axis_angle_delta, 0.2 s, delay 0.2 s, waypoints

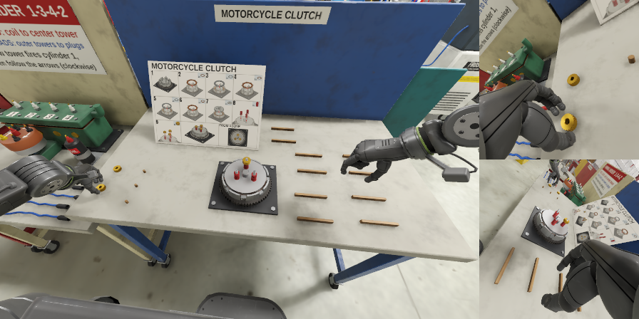R 425 -250 152, 0 0 -100, 34 94 0, 27, tips 13 12 105, 12 66 105, 5 37 62, -8 34 55, -18 33 50. L 402 495 24, 0 0 -100, -86 -50 0, 35, tips 13 -15 104, 20 -62 105, 5 -63 105, -8 -34 56, -17 -32 50. Base. Camera 130 9 508, 66 7 -75, 10 -99 0

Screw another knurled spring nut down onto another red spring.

right position: 0.0 -0.1 0.0; rotation: 0.00 0.28 -0.96 0.7; gripper: 2.7; thumb: 0.0 0.0 0.0; index: 0.0 0.0 0.0; middle: 0.0 0.0 -0.1; ring: 0.1 0.0 0.0; little: 0.0 -0.1 0.0
left position: 0.2 0.1 -1.2; rotation: 0.91 -0.39 0.15 0.2; gripper: 1.0; thumb: 0.0 -1.8 -0.3; index: -0.1 1.2 -0.1; middle: 0.0 1.2 -0.2; ring: 0.0 0.0 -0.2; little: -0.1 0.0 -0.1
base: 0.0 0.0 0.0
